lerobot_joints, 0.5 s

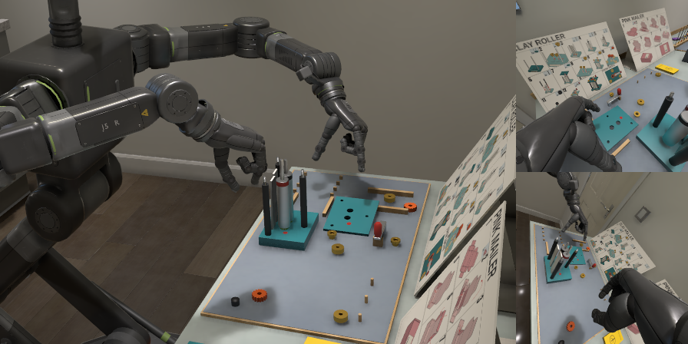R joints 121 63 -104 112 101 -53 5, 477 -205 239, 7 5 -100, 72 69 8, 11, tips 15 28 124, 15 66 125, 7 43 74, -10 40 66, -21 40 59. L joints 86 50 -85 93 90 -45 32, 565 144 121, -13 -43 -89, -96 29 0, 69, tips 15 11 124, 15 -104 124, 6 -43 74, -10 -40 66, -21 -39 60. Torso joints 250. Base. Camera 895 -1253 821, -31 84 -45, 94 32 -6
{"right_j1.pos": 120.8, "right_j2.pos": 63.3, "right_j3.pos": -103.8, "right_j4.pos": 112.0, "right_j5.pos": 100.6, "right_j6.pos": -53.3, "right_j7.pos": 4.7, "right_grip.pos": 12, "right_thumb_x.pos": 15.2, "right_thumb_y.pos": 28.3, "right_thumb_z.pos": 124.3, "right_index_x.pos": 15.1, "right_index_y.pos": 65.6, "right_index_z.pos": 125.3, "right_middle_x.pos": 6.7, "right_middle_y.pos": 43.5, "right_middle_z.pos": 73.9, "right_ring_x.pos": -9.6, "right_ring_y.pos": 39.8, "right_ring_z.pos": 65.8, "right_little_x.pos": -21.0, "right_little_y.pos": 39.5, "right_little_z.pos": 59.1, "left_j1.pos": 86.3, "left_j2.pos": 49.9, "left_j3.pos": -84.9, "left_j4.pos": 92.6, "left_j5.pos": 90.0, "left_j6.pos": -44.9, "left_j7.pos": 32.4, "left_grip.pos": 72, "left_thumb_x.pos": 15.2, "left_thumb_y.pos": 10.6, "left_thumb_z.pos": 123.5, "left_index_x.pos": 15.0, "left_index_y.pos": -104.0, "left_index_z.pos": 123.9, "left_middle_x.pos": 6.4, "left_middle_y.pos": -43.2, "left_middle_z.pos": 74.1, "left_ring_x.pos": -9.8, "left_ring_y.pos": -40.1, "left_ring_z.pos": 66.1, "left_little_x.pos": -21.1, "left_little_y.pos": -38.8, "left_little_z.pos": 59.8, "t1.pos": 249.9, "forward.pos": 0.0, "left.pos": 0.0, "turn_left.pos": 0.0}

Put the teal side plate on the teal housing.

{"right_j1.pos": 119.6, "right_j2.pos": 63.5, "right_j3.pos": -101.4, "right_j4.pos": 103.9, "right_j5.pos": 110.2, "right_j6.pos": -61.5, "right_j7.pos": -10.9, "right_grip.pos": 12, "right_thumb_x.pos": 15.3, "right_thumb_y.pos": 28.0, "right_thumb_z.pos": 124.2, "right_index_x.pos": 14.9, "right_index_y.pos": 65.9, "right_index_z.pos": 125.3, "right_middle_x.pos": 6.6, "right_middle_y.pos": 43.4, "right_middle_z.pos": 73.7, "right_ring_x.pos": -9.7, "right_ring_y.pos": 39.8, "right_ring_z.pos": 65.8, "right_little_x.pos": -20.8, "right_little_y.pos": 39.5, "right_little_z.pos": 59.1, "left_j1.pos": 77.3, "left_j2.pos": 43.3, "left_j3.pos": -85.6, "left_j4.pos": 87.4, "left_j5.pos": 74.1, "left_j6.pos": -30.6, "left_j7.pos": 58.5, "left_grip.pos": 72, "left_thumb_x.pos": 15.3, "left_thumb_y.pos": 10.6, "left_thumb_z.pos": 123.6, "left_index_x.pos": 15.1, "left_index_y.pos": -104.0, "left_index_z.pos": 123.9, "left_middle_x.pos": 6.2, "left_middle_y.pos": -43.2, "left_middle_z.pos": 73.5, "left_ring_x.pos": -9.9, "left_ring_y.pos": -40.2, "left_ring_z.pos": 65.8, "left_little_x.pos": -20.8, "left_little_y.pos": -38.7, "left_little_z.pos": 59.9, "t1.pos": 249.9, "forward.pos": 0.1, "left.pos": -0.1, "turn_left.pos": 0.0}
